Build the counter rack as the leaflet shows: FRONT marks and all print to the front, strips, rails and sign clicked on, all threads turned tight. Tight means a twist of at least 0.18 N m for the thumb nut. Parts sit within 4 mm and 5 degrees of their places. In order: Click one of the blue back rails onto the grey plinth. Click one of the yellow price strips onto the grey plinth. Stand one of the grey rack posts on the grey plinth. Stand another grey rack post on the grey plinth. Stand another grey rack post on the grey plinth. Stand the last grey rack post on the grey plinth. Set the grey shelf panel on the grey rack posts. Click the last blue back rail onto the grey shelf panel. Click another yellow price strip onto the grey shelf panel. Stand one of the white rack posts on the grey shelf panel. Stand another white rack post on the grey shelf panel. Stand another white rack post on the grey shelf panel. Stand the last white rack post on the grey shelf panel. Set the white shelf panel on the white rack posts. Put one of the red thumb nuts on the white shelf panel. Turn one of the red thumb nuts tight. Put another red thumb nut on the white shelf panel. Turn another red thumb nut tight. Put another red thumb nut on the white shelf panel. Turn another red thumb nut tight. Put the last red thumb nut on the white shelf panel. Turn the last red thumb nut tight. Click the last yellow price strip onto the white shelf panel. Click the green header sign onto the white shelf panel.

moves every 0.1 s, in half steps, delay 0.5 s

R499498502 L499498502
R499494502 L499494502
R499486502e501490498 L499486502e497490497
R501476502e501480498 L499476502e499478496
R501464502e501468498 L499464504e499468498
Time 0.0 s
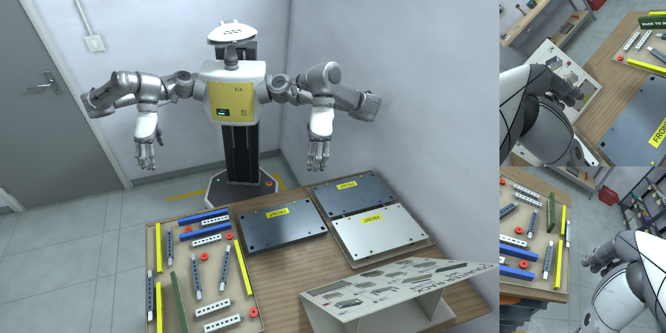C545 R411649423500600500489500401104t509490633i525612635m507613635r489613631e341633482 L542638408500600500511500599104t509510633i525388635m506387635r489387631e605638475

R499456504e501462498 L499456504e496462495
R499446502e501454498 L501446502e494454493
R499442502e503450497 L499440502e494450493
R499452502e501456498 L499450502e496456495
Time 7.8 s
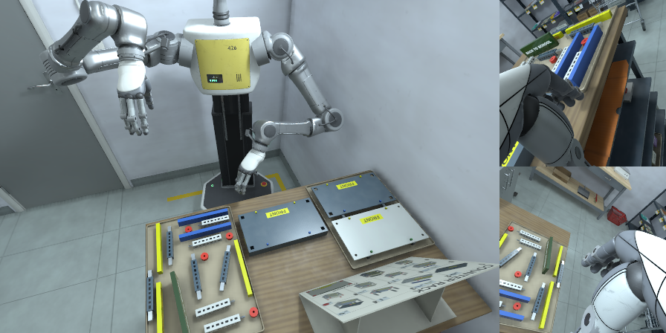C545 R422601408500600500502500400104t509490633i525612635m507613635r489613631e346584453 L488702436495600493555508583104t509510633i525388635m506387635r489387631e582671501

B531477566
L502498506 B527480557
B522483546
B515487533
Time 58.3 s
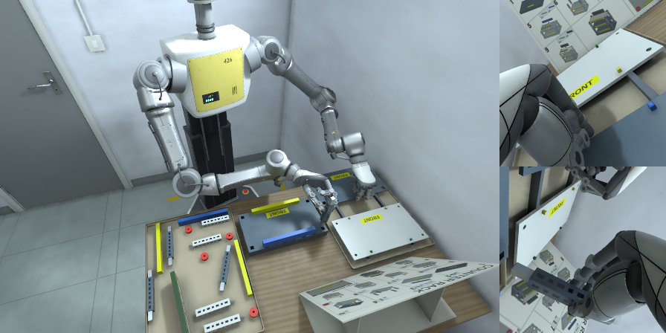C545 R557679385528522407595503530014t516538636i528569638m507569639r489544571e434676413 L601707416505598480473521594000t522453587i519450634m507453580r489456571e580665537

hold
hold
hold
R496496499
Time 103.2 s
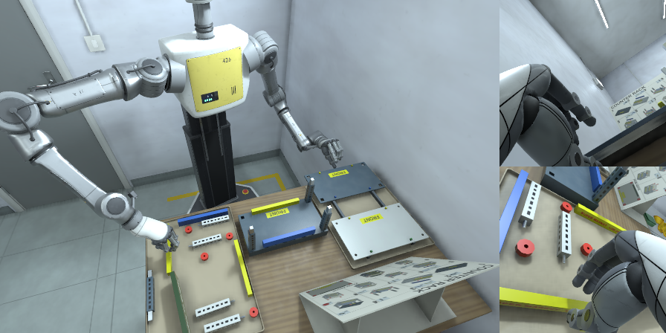C545 R419700362497600494598501482028t515529634i526572635m507573636r489543572e341589397 L590704467526526407493597525028t512492634i525435638m505459613r489459615e524683579

R497496484503538497500
R498496486503538497500
R498496486505538496500
R498496486507538496500
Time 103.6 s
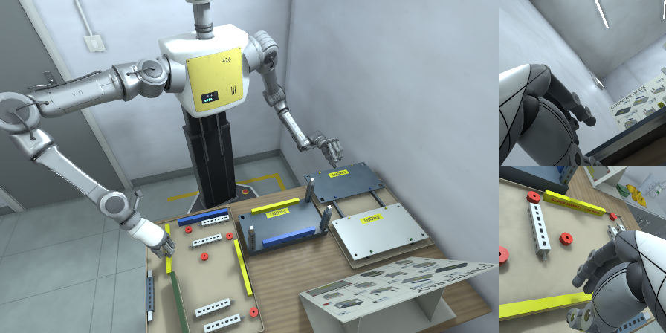C545 R418699359499600499590500455028t515528634i526572635m507573636r489543572e338591399 L590704467526526407493596525028t512492634i525435638m505459613r489459615e524683579

R498498486505538496500
R498498486505538496500
R496498487505538496500
R496496487505538496500
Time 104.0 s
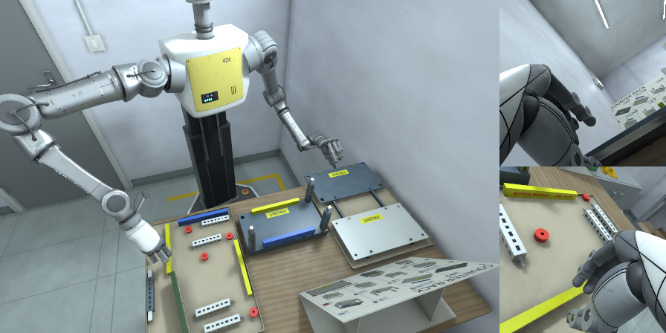C545 R418699355501600503574501432028t515528634i526572635m507573636r489543572e337593400 L590704467526526407493596525028t512492634i525435638m505459613r489459615e524683579

R496496487505538496500
R498496486505538496500
R498498486505538496500
R498498486506538498500
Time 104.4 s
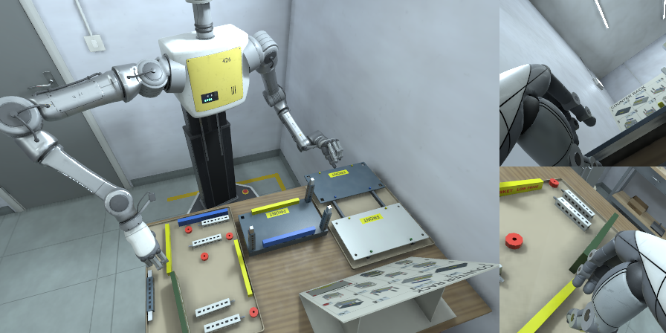C545 R418699352506600507552503415028t515528634i526572635m507573636r489543572e338595400 L590704467526526407493596525028t512492634i525435638m505459613r489459615e524683579

R496498487506538498500
R498496486506536498500
R498496486506538498500e516504485
R498498486506538498500e518500482
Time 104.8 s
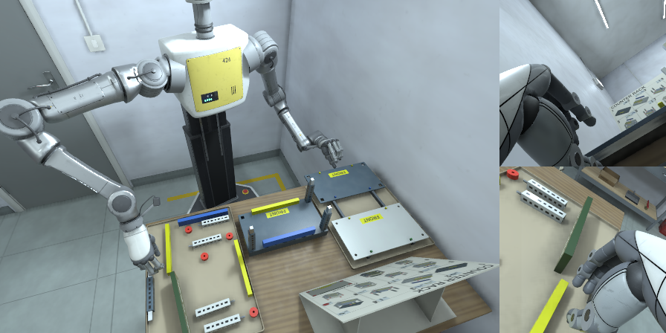C545 R417699349511599509527506404028t515528634i526572635m507573636r489543572e338596399 L590704467526526407493597525028t512492634i525435638m505459613r489459615e524683579

R498498486506538498500e518508484
R498498486506538500500e516508483
R498498486506538500500
R497496484504538501500
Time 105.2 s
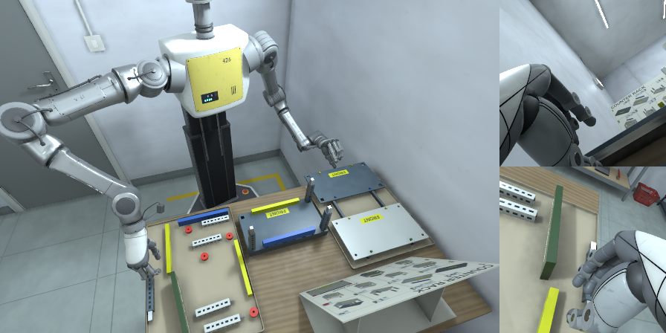C545 R416698345516598510499510401028t515528634i526572635m507573636r489543572e340598397 L590704467526526407493596525028t512492634i525435638m505459613r489459615e524683579

R497498484504538501500
R497498484505538503500
R497498484505538503500
R499498484505538503500
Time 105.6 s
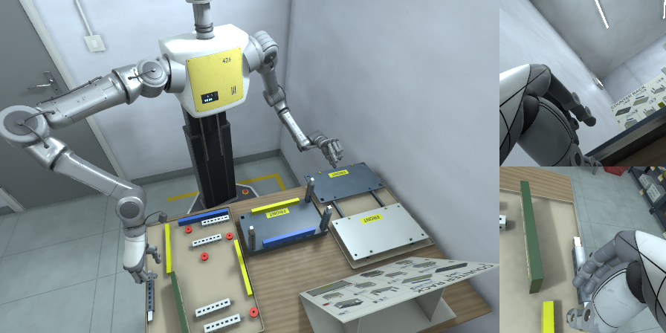C545 R416698342520598510472515405028t515528634i526572635m507573636r489543572e344599394 L590704467526526407493596525028t512492634i525435638m505459613r489459615e524683579

R499498482506538505500
R499498482506538507500
R499500482506538507500e537510477
R499500482504538507500e541510475
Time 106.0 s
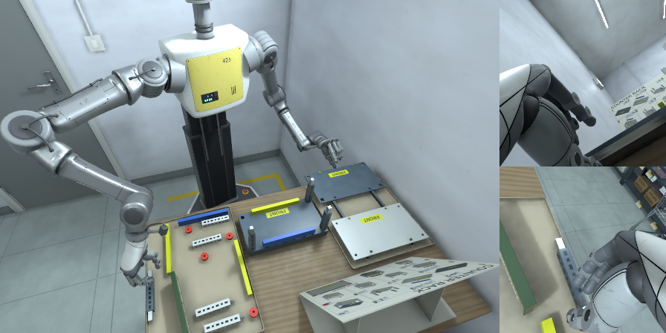C545 R415698338522597507447518417028t515528634i526572635m507573636r489543572e348601390 L590704467526526407493596525028t512492634i525435638m505459613r489459615e524683579

R501502481505536509500e545512474
R499506484505534509500
R500508485503530510500
R499508490502524508500
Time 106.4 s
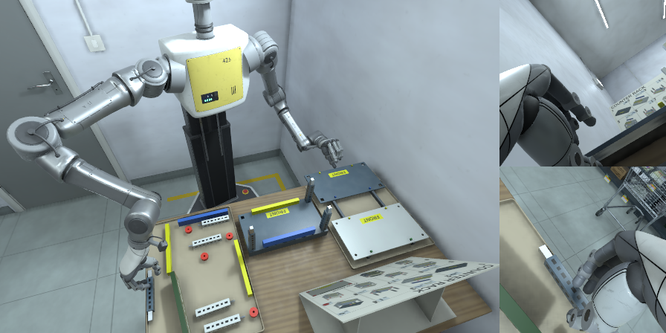C545 R415698334522598506426520436028t515528634i526572635m507573636r489543572e354603386 L590704467526526407493596525028t512492634i525435638m505459613r489459615e524683579

R501512496502518506500
R500510500501510504500
R501506502501504502500
hold
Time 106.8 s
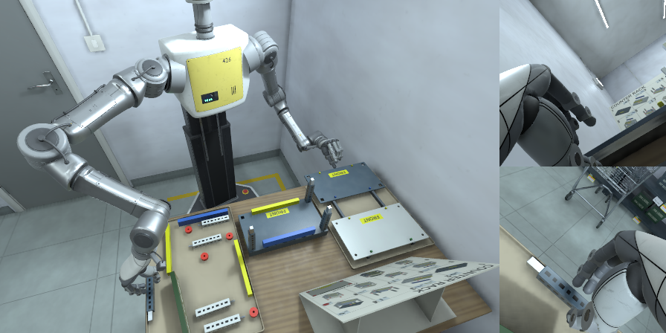C545 R415700329518598504411518459028t515528634i526572635m507573636r489543572e362606381 L590704467526526407493596525028t512492634i525435638m505459613r489459615e524683579

hold
hold
hold
hold
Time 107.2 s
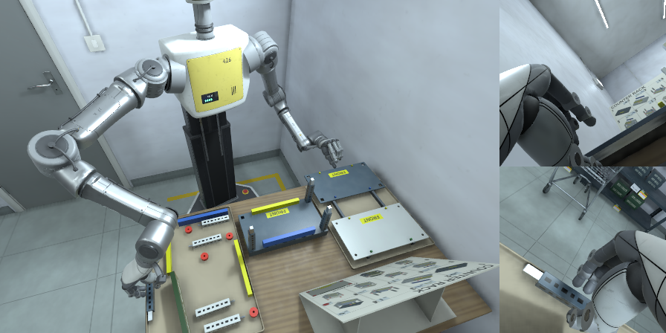C545 R415702328514599503405514472028t515528634i526572635m507573636r489543572e367609379 L590704467526526407493596525028t512492634i525435638m505459613r489459615e524683579

R498498501
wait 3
R499504502
R499510502
R499514502
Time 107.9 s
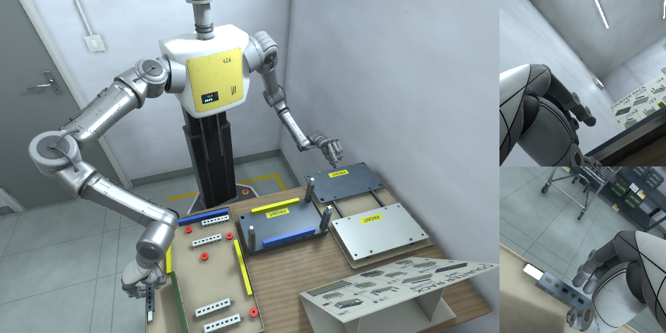C545 R415703328514599503405514472028t515528634i526572635m507573636r489543572e367609379 L590704467526526407493597525028t512492634i525435638m505459613r489459615e524683579

R501510502
R506504505
R512500507
R521500508
R524500510
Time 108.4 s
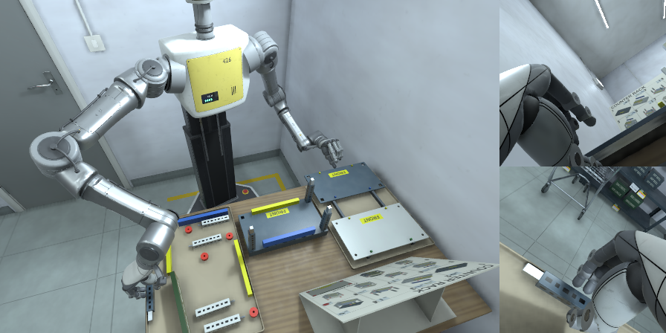C545 R414704328514599503405514472028t515528634i526572635m507573636r489543572e367610379 L590704467526526407493597525028t512492634i525435638m505459613r489459615e524683579

R521500508
R519498507
R509494503500500500500
R502490501501500502500
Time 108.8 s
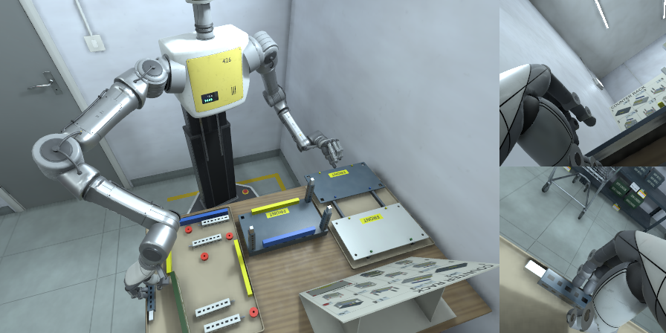C545 R416705328514599503405514472028t515528634i526573635m507573635r489543572e368611379 L590704467526526407493597525028t512492634i525435638m505459613r489459615e524683579

R498490501504500505500
R500494500507500508500
R499498498510498512500
R499500498511498516500
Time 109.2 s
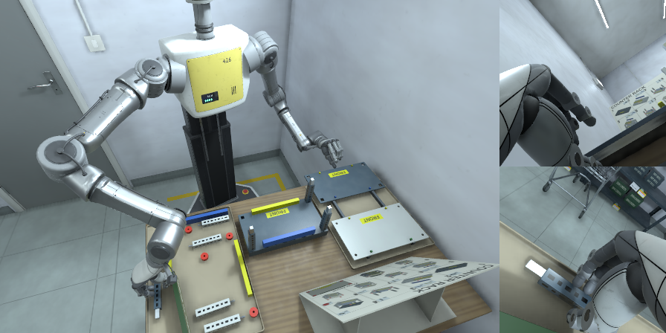C545 R420705329513599503405514472028t515528634i526573635m507573635r489543572e371612378 L590704467526526407493596525028t512492634i525435638m505459613r489459615e524683579

R498500499511498516500
R499500498511500516500e542504487
R498500499510500514500
R500500500507498510500
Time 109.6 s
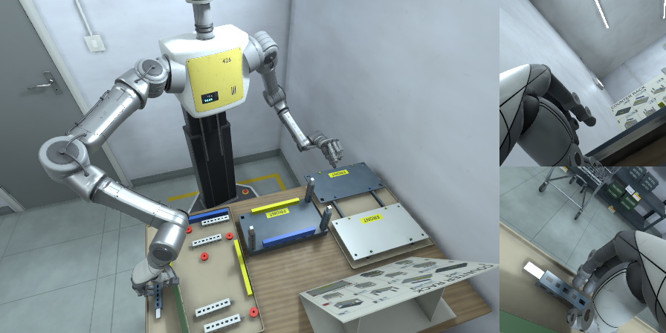C545 R420704329509599507404511473028t515528634i526573635m507573635r489543572e373612377 L590704467526526407493597525028t512492634i525435638m505459613r489459615e524683579

hold
R499498502501500502500
hold
hold
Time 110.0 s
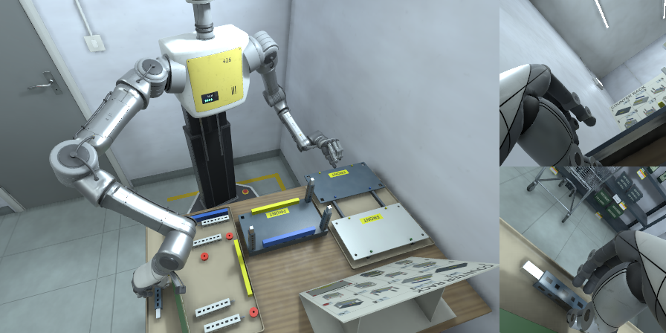C545 R420705329498599515404502473028t515528634i526573635m507573636r489543572e380613375 L590704467526526407493596525028t512492634i525435638m505459613r489459615e524683579

R501504502500502500500
R501510502
R501516502500502500500
R499518502
R499516502
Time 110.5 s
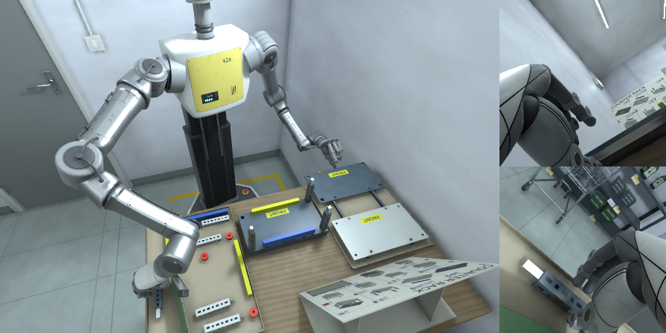C545 R419705329494598518404500472028t515528634i526573635m507573636r489543572e383614374 L590704467526526407493597525028t512492634i525435638m505459613r489459615e524683579

R499512502
R501506502
hold
hold
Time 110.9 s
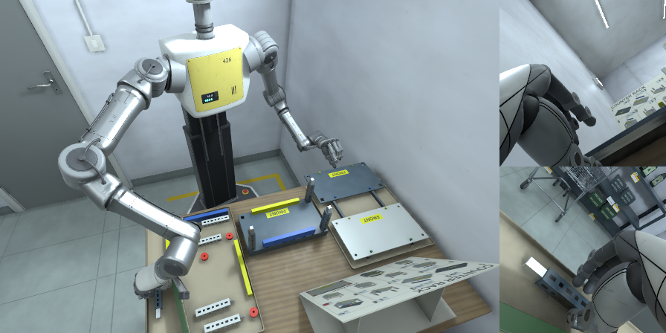C545 R419708329495598518404500473028t515528634i526573635m507573636r489543572e384615374 L590704467526526407493596525028t512492634i525435638m505459613r489459615e524683579

hold
Rt503516500i499501500m500491500
Ri500492500
Ri501492500m500490499
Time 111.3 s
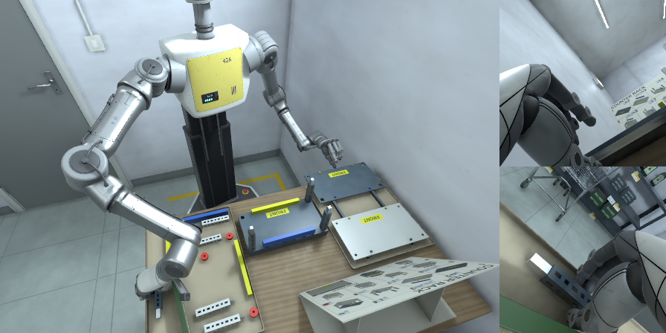C545 R419710329495598518404500473028t515528634i526573635m507573636r489543572e385617374 L590704467526526407493597525028t512492634i525435638m505459613r489459615e524683579

Rt503514497m499489498
Rt504520494m499488497
Rt505525492
Rt505527491
Rt506529490
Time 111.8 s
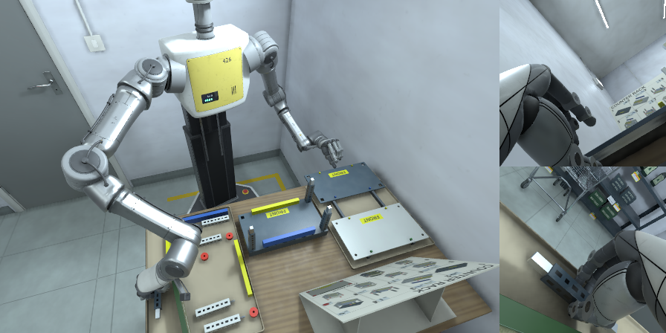C545 R419710329495598518404500473016t516537635i526570636m507569637r489543572e385617374 L590704467526526407493597525028t512492634i525435638m505459613r489459615e524683579

Rt506529490i499495499
hold
hold
hold
R496490501499500498500
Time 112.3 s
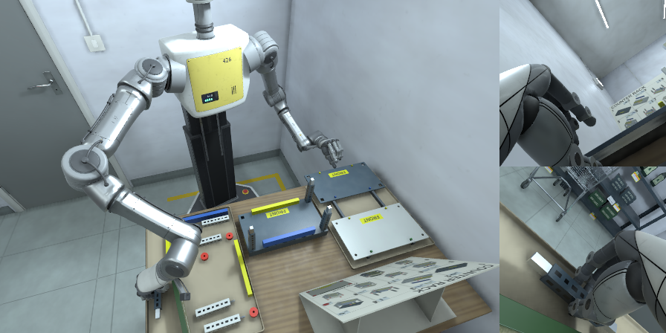C545 R419710329495598518404500473015t516538636i527570637m507568638r489543572e385617374 L590704467526526407493597525028t512492634i525435638m505459613r489459615e524683579

R496476501499498496500
R497462503499494490500
R499456504501488483500
R502450506501482475500
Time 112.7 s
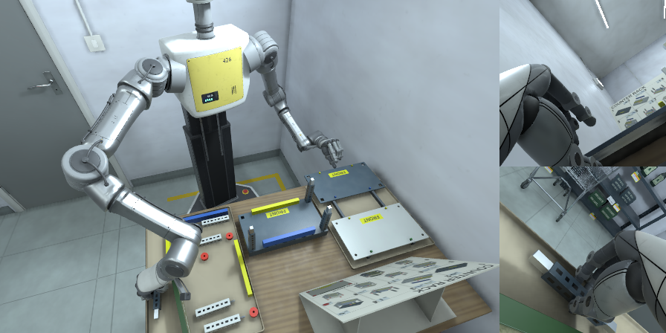C545 R420709329494598518404500473015t517541636i527572637m507570639r489543572e385617374 L590704467526526407493597525028t512492634i525435638m505459613r489459615e524683579

R505444509499478469500
R508446514499478467500
R511450517499478467500e440456524
R519456522499476467500
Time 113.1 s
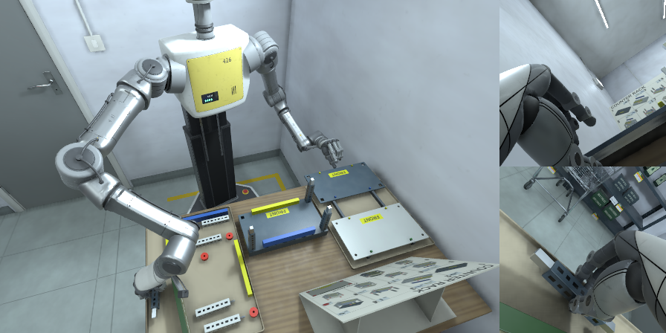C545 R419706329497598517404503471014t517542636i527573637m507571639r489543572e381614375 L590704467526526407493596525028t512492634i525435638m505459613r489459615e524683579

R522462525499476469500
R525470528497476470500
R527474527497476468500
R528478529497476468500
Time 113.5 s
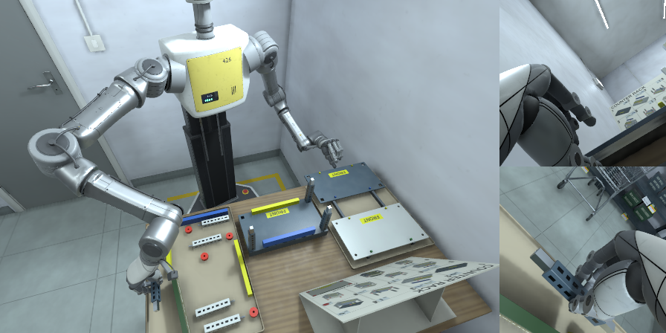C545 R421695330515597518412521458014t517542636i527573637m507572639r489543572e368606378 L590704467526526407493597525028t512492634i525435638m505459613r489459615e524683579

R528482531495476468500
R530486531494476466500
R531490533494476466500
R531492533493478469500
